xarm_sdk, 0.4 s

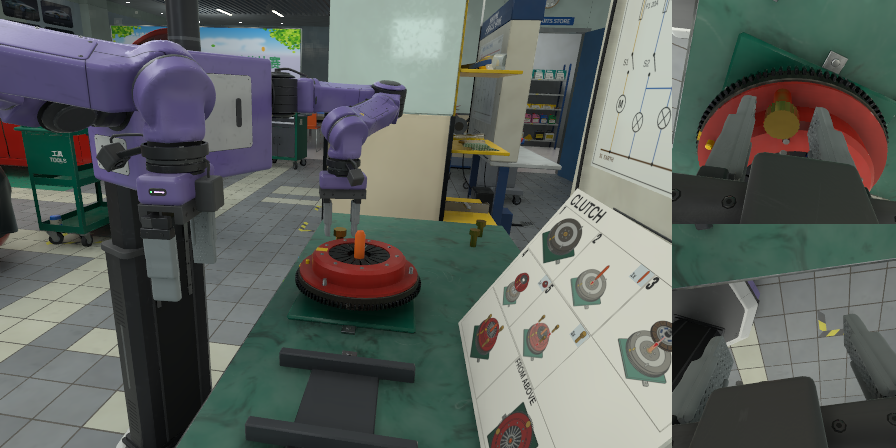R 410 -280 186, 2 1 -100, 49 -87 0, 94. L 335 154 112, 0 0 -100, 77 64 0, 46. Base. Camera 822 -564 401, -54 78 -30, 81 58 4
right.set_servo_cartesian([410.1, -280.0, 186.4, -179.8, -1.1, 29.5])
right.set_gripper_position(850)
left.set_servo_cartesian([335.3, 154.4, 112.2, -180.0, 0.1, 129.8])
left.set_gripper_position(412)
base.move(0.0, 0.0, 0.0)

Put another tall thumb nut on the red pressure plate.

right.set_servo_cartesian([410.1, -280.1, 186.4, -179.8, -1.1, 29.5])
left.set_servo_cartesian([350.8, 201.3, 147.8, -180.0, 0.1, 151.6])
left.set_gripper_position(439)
base.move(-0.2, 0.0, 0.0)
